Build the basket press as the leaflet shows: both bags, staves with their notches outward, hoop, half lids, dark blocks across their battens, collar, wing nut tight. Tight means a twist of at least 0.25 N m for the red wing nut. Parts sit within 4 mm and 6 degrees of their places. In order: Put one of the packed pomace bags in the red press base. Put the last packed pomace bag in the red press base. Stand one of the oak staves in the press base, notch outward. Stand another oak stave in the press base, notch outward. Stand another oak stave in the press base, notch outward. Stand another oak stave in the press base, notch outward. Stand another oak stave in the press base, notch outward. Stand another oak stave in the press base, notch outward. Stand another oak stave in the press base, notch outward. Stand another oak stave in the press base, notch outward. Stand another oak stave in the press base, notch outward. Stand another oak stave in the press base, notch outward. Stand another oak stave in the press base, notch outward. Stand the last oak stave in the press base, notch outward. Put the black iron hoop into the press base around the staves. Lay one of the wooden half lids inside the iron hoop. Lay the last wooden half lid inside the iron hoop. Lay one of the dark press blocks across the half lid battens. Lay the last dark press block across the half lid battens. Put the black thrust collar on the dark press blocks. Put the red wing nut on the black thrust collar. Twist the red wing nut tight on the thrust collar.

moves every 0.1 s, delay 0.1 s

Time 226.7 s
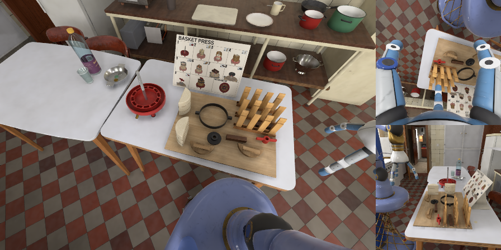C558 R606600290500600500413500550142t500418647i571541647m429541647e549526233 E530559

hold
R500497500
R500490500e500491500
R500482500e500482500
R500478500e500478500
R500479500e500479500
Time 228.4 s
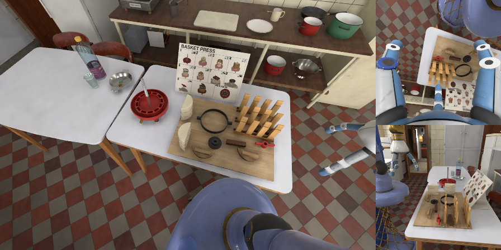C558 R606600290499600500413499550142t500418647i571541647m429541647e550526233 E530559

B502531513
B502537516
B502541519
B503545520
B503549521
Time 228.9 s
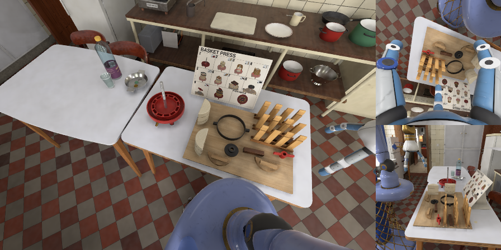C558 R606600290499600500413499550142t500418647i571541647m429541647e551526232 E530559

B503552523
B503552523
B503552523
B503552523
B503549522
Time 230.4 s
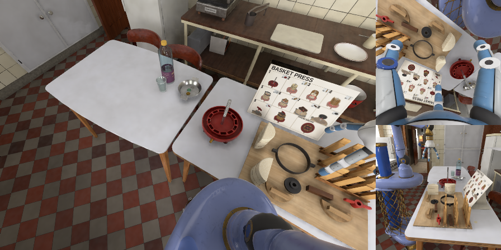C558 R606600290500600500413500550142t500418647i571541647m429541647e549526233 E530559

hold
hold
hold
E493499
E472497
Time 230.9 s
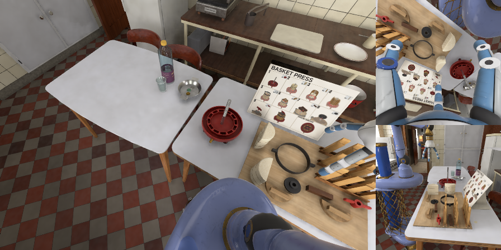C558 R606600290500600500413500549142t500418647i571541647m429541647e549526234 E530559

E439493
E408490
E386488
E382487
E394488
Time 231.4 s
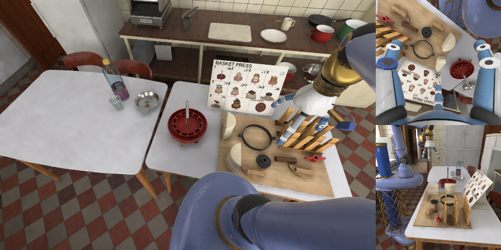C556 R576601327500600500401500510142t500418647i571541647m429541647e546527252 E506556

E424492
hold
hold
hold
hold
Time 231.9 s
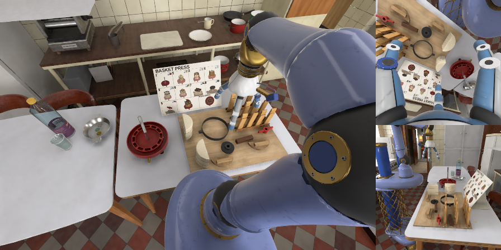C554 R542602345500600500403500478142t500418647i571541647m429541647e538528265 E487554

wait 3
R499500501
R497502506500498500500
R491506516500494499500
R484511527501489498500
R478519537501485499500
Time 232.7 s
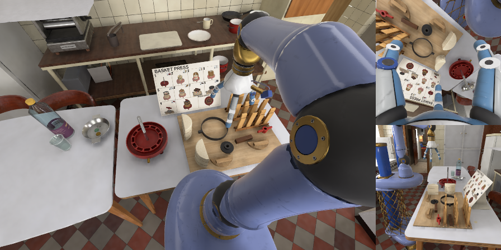C554 R539603350501600500404501471142t500418647i571541647m429541647e537527269 E487554

R472528544500482500500
R467537548500480502500e482508555
R462546548501479505500e488514557
R461554546501479507500e492519559
R460557541501480509500e495524557
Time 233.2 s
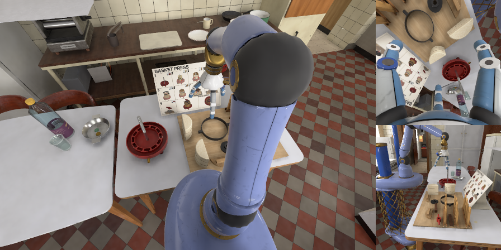C554 R521623375498600498421497438142t500418647i571541647m429541647e527531297 E487554

R462555533501482511500e499526551
R467549525501485511500e503525543
R472541519502489510500
R480529513502493508500
R488517507502496506500
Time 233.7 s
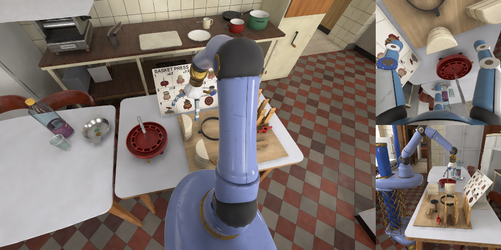C554 R502650390481598495444485419142t500418647i571541647m429541647e526545324 E487554

hold
R499501500
hold
hold
R498512500t500502500i498499500m502499500
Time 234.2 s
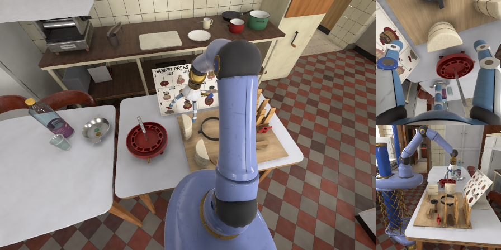C554 R500653391478597496446484417142t500418647i571541647m429541647e527548328 E487554

R495524499500501500500t500508500i493496500m507496500
R495521499t500512500i490494500m510494500
R497513499t500511500i490495500m509495500
R498506499t500508500i491495500m509495500
R499503500t500506500i497498500m503498500
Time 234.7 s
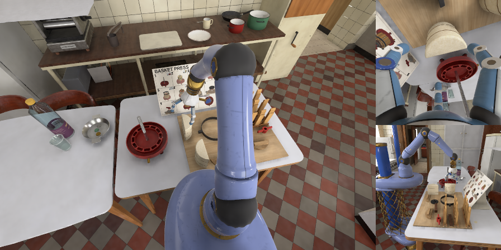C554 R498662391478597496445484418122t500431647i559535647m440535647e526551331 E487554

Rt500505500i497498500m503498500
R500501500t500497500i497498500m503498500
Rt500505501i484491500m516491500
Rt500500499i499499500m501499500
Rt500507500i493496500m507496500
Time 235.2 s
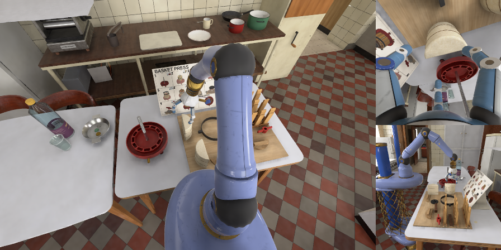C554 R498663391478597496445484418101t500437648i549528647m451528647e526552332 E487554

Rt500499499i507504499m494504499
R501501500
R504509499
R507517497500499500500
R507521497
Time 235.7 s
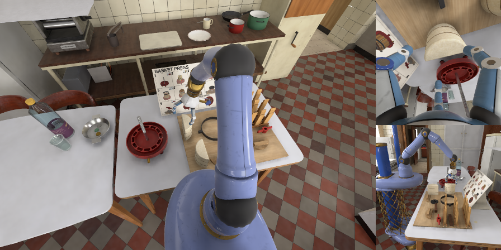C554 R499665391478597496445484418109t500437647i554531646m447531646e526552332 E487554

R506523497m499500500
R502522497
R498519498
R497511499
hold
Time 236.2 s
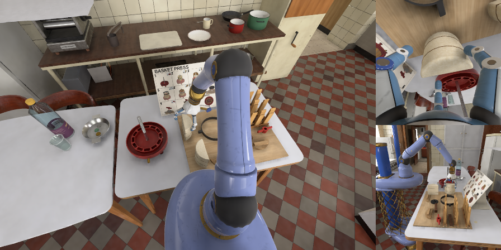C554 R500677389478597495446484417110t500437646i555531646m446531646e528557337 E487554

hold
Rt500503500i497498500m503498500
Rt500506500i495497500m505497500
Rt500505500
Rt500503500i499499500m505497500
Rm505497500
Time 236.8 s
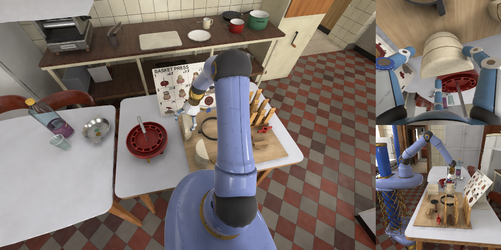C554 R500677390478597496446484417101t500442646i552530646m450529646e527558338 E487554

Rt500502500m505497500
Rt500503500m505497500
Rt500503500m505497500
Rt500503500m505498500
Rt500503500m504498500
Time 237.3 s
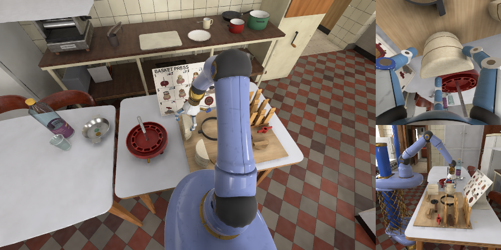C554 R500677390478597496446484417093t500445646i552530646m457524646e527558338 E487554

Rm504498500
Rt500503500m504497500
Rt500505500m504497500
Rt500505500m504498500
Rt500505500m504498500
Rt500505500m504498500
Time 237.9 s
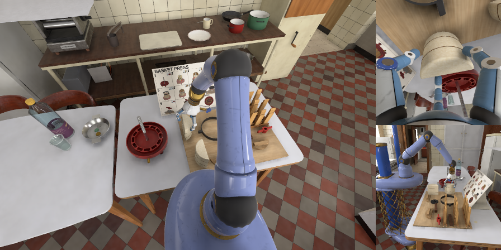C554 R500677390478597496446484417084t500451646i552530646m464521646e527558338 E487554

Rt500505500m504498500
Rt500505500m504498500
Rt500505500m504498500
Rt500505500m504498500
Rt500505500m504498500
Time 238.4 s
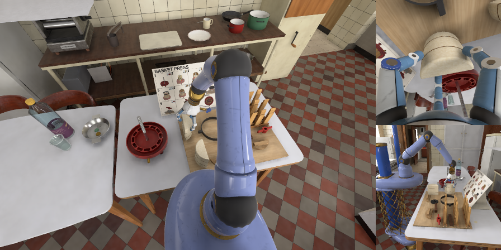C554 R500677390478597496446484417075t500459646i552530646m469518646e527558338 E487554

Rt500505500m504498500
Rt500505500m504497500
Rt500505500m499500500
Rt500504499i492496501m506496498
Rt500514495i477487499m519489492
R500500500t500523491i465480494m530483484
Rt500525489i462479491m532481481
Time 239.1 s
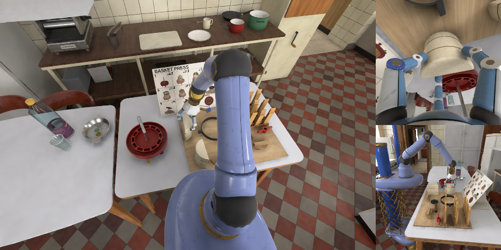C554 R500677390478597496446484417065t500467646i550528647m474516646e527558338 E487554

Ri463480492
Rt500524490
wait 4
R499499500
hold
hold
hold
R500485501
R498470500i464481492
R490461495
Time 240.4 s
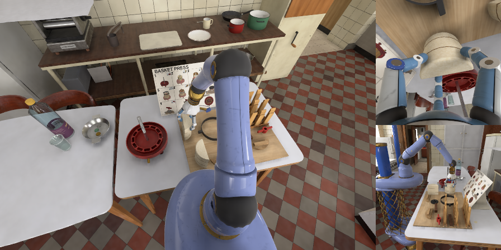C554 R500675390478597496446484417063t500467646i549528647m474515646e527557336 E487554

R479459491
R465463486500501499500
R453472481
R447479478499501499500
R447483478499502499500e474494485
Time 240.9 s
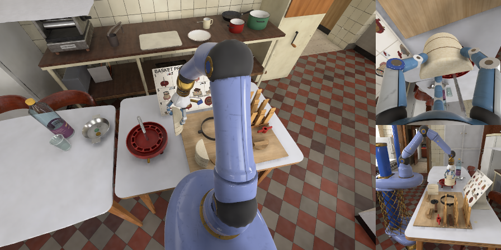C554 R485656384479598497445486418063t500467646i548528647m474515646e521546325 E487554

R452487481e476497487
R458492484
R467502489
R476511493500500500500
R488512497
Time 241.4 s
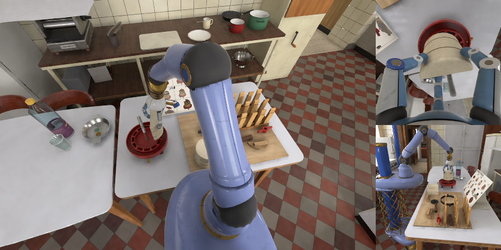C554 R460652374480598497443486419063t500467646i548528647m474515646e509545320 E487554

R497509499
R501504500
R501501500
R500500499
hold
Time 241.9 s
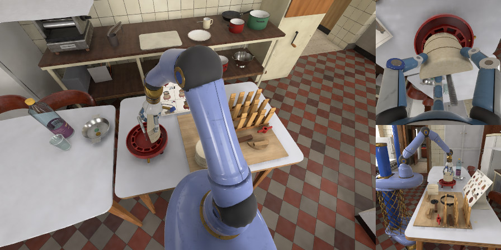C554 R457657373480598497443486419063t500467646i548528647m474515646e506548322 E487554

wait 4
R501499500
hold
hold
hold
R496500498
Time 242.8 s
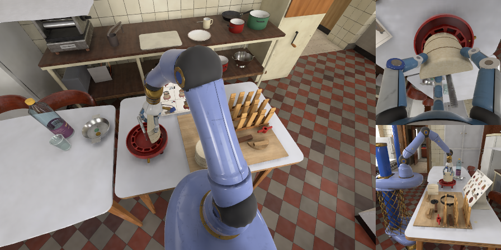C554 R457657373480598497443486419063t500467646i548528647m474515646e506548322 E487554

R493502496499499501500
R492503496499498501500t499523491m532482482
R495503498
R497503499500499500500
R498503499
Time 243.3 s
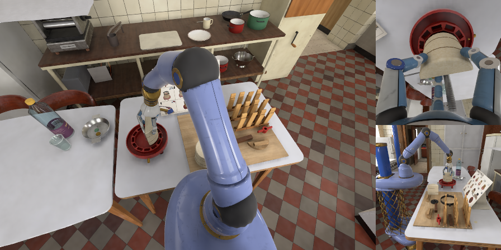C554 R454659372480598496445485418063t500467646i548528647m474515646e505549323 E487554

R499503499
R500504499
R500507499
R501510500
R501511500
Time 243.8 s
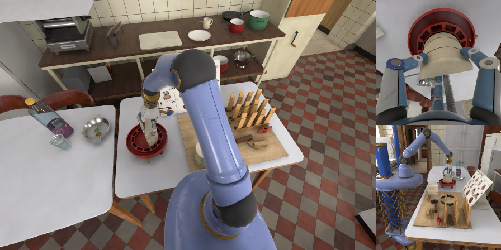C554 R453663372480598496445485418063t500467646i548528647m474515646e504551324 E487554

R501510499
R500505500
R500501500
hold
hold
R500498500
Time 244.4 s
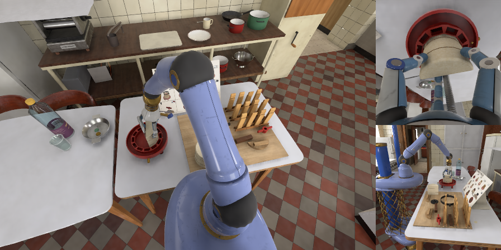C554 R453667372480598496445485418063t500468646i548528647m474515646e503553326 E487554

hold
R500499500
hold
R500498500
hold
Rt499523492i466481492
hold
R500500500t499516495i475486496m523487489
Rt500505499i493496500m507496498
Rt500500499i500501500m500501500
Rt500499499i501501500m499501500
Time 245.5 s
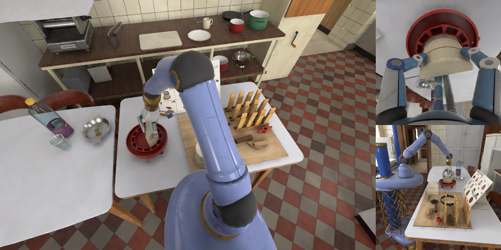C554 R453667372480598496445485418066t500466646i550529647m473516646e503553326 E487554

Rt500499499i501501500m499501500
Rt500498500i501501500m499501500
R501498500t500497500i503502500m497501500
R502491500t500486501i508505500m488507500
R503485501t500492501i503502500m490505500
R503484501t500489501i505503500m488507500
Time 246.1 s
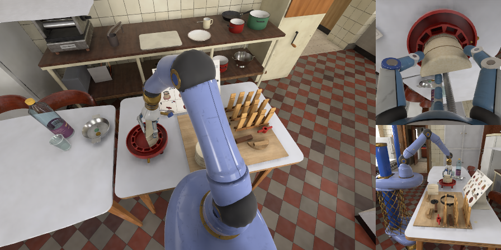C554 R454664372480598496445485418083t500456646i556532647m465520647e504552325 E487554

R503486500t500493500m491505500
R502491500i502501500
Ri499499500
Ri498498500
Ri497498500
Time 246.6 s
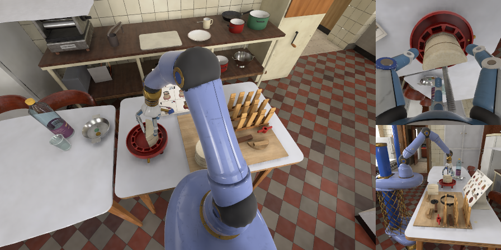C554 R455659372480598496445485418098t500448647i558533647m455526647e506549323 E487554

Ri496498500
Ri496498500
Ri496498500
Ri496498500
Ri496497500
Ri495497500
R500494500i495497500
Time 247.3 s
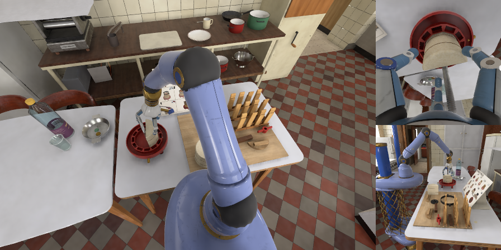C554 R455659372480598496445485418093t500448647i551529647m455526647e506549323 E487554

R500482500
R500468500
R500455500
R501448500499501500500
R504449499499504499500
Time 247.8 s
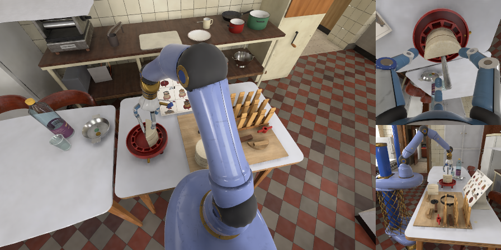C554 R455646372480598496445485418089t500448647i546526647m455526647e508544318 E487554

R509460498498509498500t500495500i503502500m496502500
R514481496497515496500t500489500i508505500m491505500
R519500494496522495500i508505500
R524511492496529494500
R528516491496533493500
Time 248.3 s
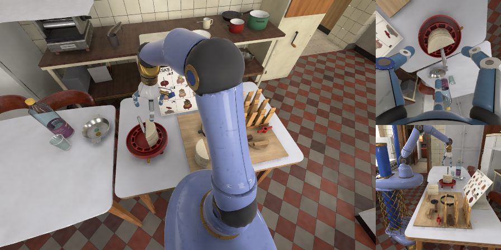C554 R461630370483599497426485434105t500439647i552530647m448530647e512538309 E487554

R529518490497535493500
R529518489498535493500
R529518488498535493500
R528518488499535493500
R528518488500535494500
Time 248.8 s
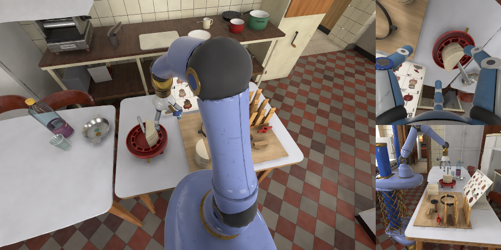C554 R477640364494600499400494495109t500437647i554531647m446531647e513535304 E487554

R529518487501536494500
R528518486502536494500
R527518486503535494500
R528518486503535494500e492500493
R528518485504536494500e491501494
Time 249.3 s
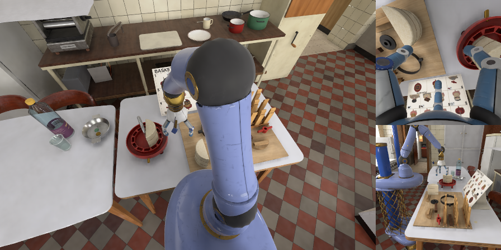C554 R493651357505600502420503560109t500437647i554531647m446531647e512534300 E487554

R527518485505536494500e492501496
R526518484506535495500e491501497
R526518484507534495500
R524517485507531495500
R519515488506525497500
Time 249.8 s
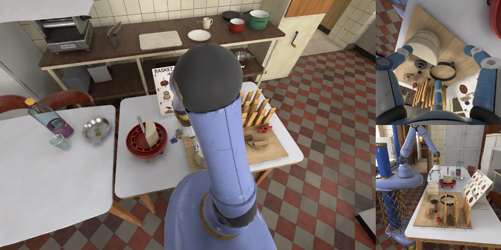C554 R508661349517598504477500597110t500437647i554531647m446531647e507535298 E487554

R512513492504516498500
R507511496502507498500
R503508500
R501505500500500500500
R501503500
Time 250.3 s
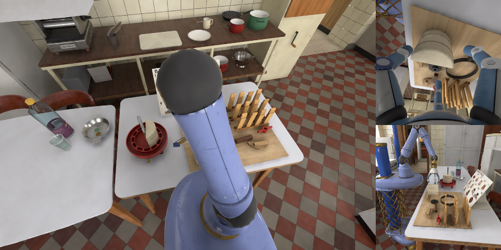C554 R515668345522597505503494600110t500437647i554531647m446531647e501537300 E487554

hold
hold
R500500500
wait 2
R502508501
R503516502
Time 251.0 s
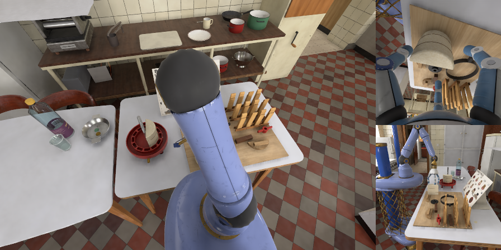C554 R515670345522597505503494600110t500437647i554531647m446531647e501538301 E487554

R503517502
R504515501500500501500
R503509500
hold
R500500500500500500500
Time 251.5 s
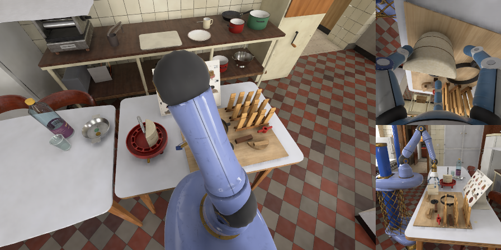C554 R517677346522597505503494600110t500437647i554531647m446531647e498543308 E487554

Rt500505500i498499500m502499500
Rt500507500i496498500m504498500
hold
Rt500498500i496498500m504498500
Ri496497500m504498500
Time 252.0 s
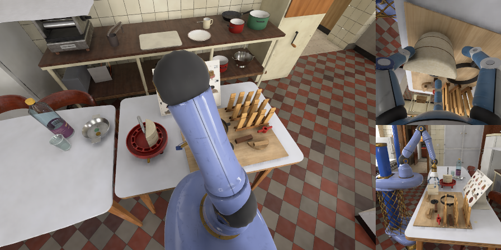C554 R517677346522597505503494600102t500440647i551529647m450529647e498543309 E487554

Rt500498500i496497500m504498500
Ri496497500m504498500
Ri496498500m504497500
Ri496498500m504497500
Ri496498500m504497500
Ri496498500m504498500
Ri496498500m504498500
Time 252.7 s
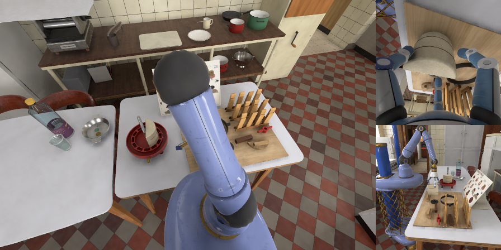C554 R517677346522597505503494600092t500438647i544525647m456525647e498543308 E487554

Ri496498500m504498500
Ri496497500m504498500
Ri496497500m504498500
Ri496497500m504498500
Ri495498500m504497500
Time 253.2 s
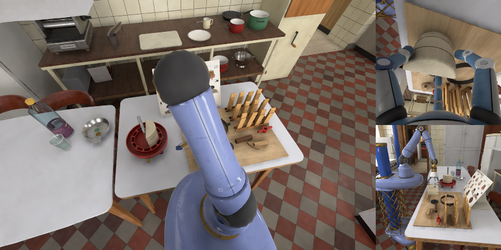C554 R517677346522597505503494600084t500438647i538522647m462522647e498543308 E487554

Ri495498500m504497500
Ri495498500m505497500
Ri495497500m505498500
Ri495497500m505498500
Ri495497500m505497500
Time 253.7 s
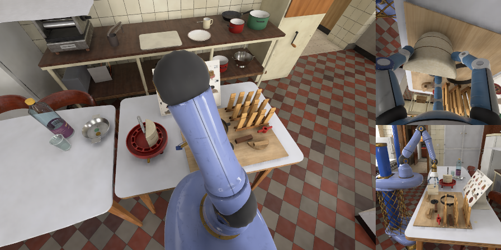C554 R517677346522597505503494600074t500438647i531518647m468518647e498543308 E487554

Ri500499500m505497500
Rm505497500
Rt500508500i495497498m504498498
Rt500517499i484491494m514492494
Rt500527498i473485488m524486488
Rt500532495i466480481m532481481
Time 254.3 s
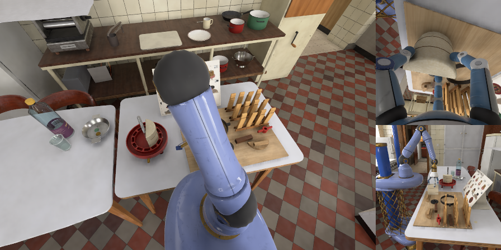C554 R517677346522597505503494600065t500442646i529517646m473516646e498543308 E487554

Rt500531496i467481482
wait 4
R500499501
hold
hold
R500485500
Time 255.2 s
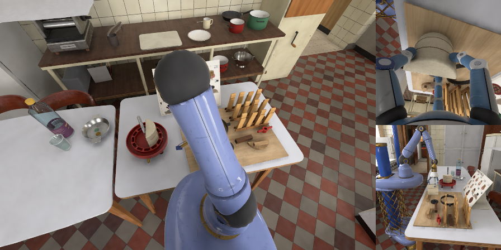C554 R517677346521598505503494600063t500444646i528516646m474515646e499543309 E487554

R498469501i466483482m532482482
R490457502
R480449505
R469450508
R460456510500501499500
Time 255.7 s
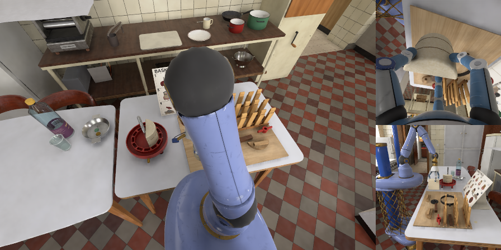C554 R512660347521598505503494600063t500444646i528517646m474516646e506534295 E487554

R455461512
R453463512499501500500
R453463512
R454463512500501500500
R454463512500501500500
